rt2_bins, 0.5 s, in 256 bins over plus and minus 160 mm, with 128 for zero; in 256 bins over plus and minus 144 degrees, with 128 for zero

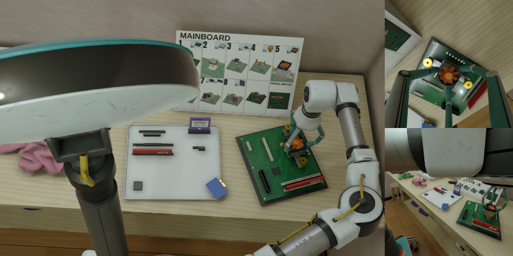R 631 -411 80, 0 0 -100, -90 -44 0, 61, tips 0 -34 199, 33 19 200, -33 19 200. Base. Camera -144 -150 1472, 48 6 -88, 17 -99 3

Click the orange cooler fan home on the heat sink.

0 127 127 127 128 128 128 192 128 136 126 118 125 125 138 125 125 128 128 128
